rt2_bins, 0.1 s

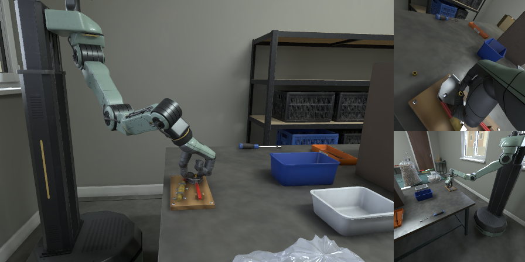R 485 -531 29, -6 8 -99, 98 21 -4, 5, tips 22 39 128, 24 72 130, 8 54 76, -13 52 69. Base. Camera 316 -1266 361, 22 95 -22, 97 -22 1

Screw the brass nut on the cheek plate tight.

0 128 128 128 128 128 128 250 128 129 129 128 126 129 128 126 138 128 125 137 128 128 128
